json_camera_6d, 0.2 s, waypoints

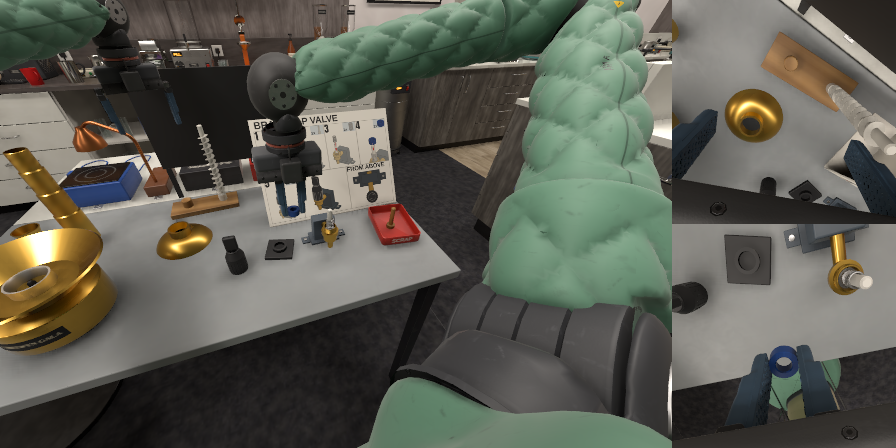R -84 -33 491, -1 78 62, 95 -19 25, 23. L -454 -246 610, -1 78 63, 77 -40 50, 110. Camera 476, 0 -78 -63
{"right": {"position": [-0.084, -0.033, 0.491], "rotation": [-0.316, -0.593, 0.740, 0.949, -0.190, 0.253], "gripper": 0.023}, "left": {"position": [-0.454, -0.246, 0.610], "rotation": [-0.640, -0.485, 0.595, 0.768, -0.400, 0.500], "gripper": 0.110}}

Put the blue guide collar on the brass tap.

{"right": {"position": [-0.043, -0.054, 0.523], "rotation": [-0.315, -0.597, 0.738, 0.949, -0.197, 0.246], "gripper": 0.017}, "left": {"position": [-0.455, -0.245, 0.610], "rotation": [-0.640, -0.485, 0.596, 0.768, -0.400, 0.500], "gripper": 0.110}}
